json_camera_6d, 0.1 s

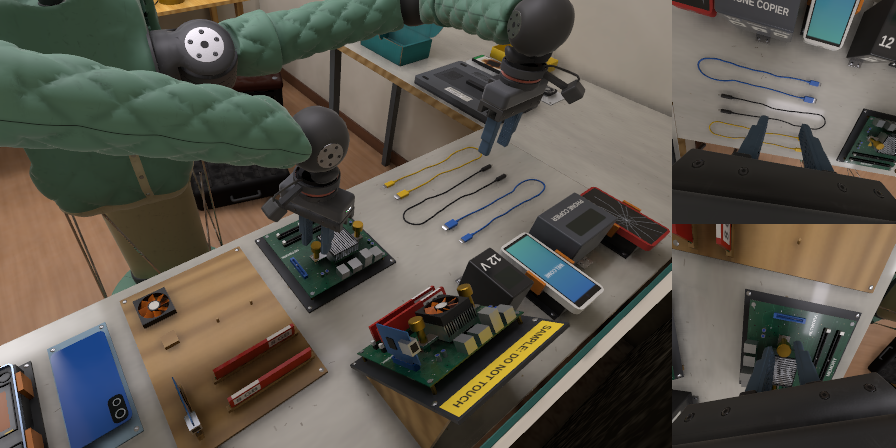R -33 31 691, -4 70 71, -86 -38 33, 27. L 294 -149 739, -4 70 71, -81 40 -43, 44. Camera 583, 3 -70 -71
{"right": {"position": [-0.033, 0.031, 0.691], "rotation": [-0.502, 0.605, -0.617, -0.864, -0.382, 0.329], "gripper": 0.027}, "left": {"position": [0.294, -0.149, 0.739], "rotation": [0.581, 0.596, -0.554, -0.813, 0.395, -0.427], "gripper": 0.044}}

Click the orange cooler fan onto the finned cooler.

{"right": {"position": [-0.043, 0.021, 0.676], "rotation": [-0.417, 0.638, -0.647, -0.908, -0.320, 0.271], "gripper": 0.027}, "left": {"position": [0.294, -0.150, 0.739], "rotation": [0.581, 0.596, -0.554, -0.813, 0.396, -0.426], "gripper": 0.044}}
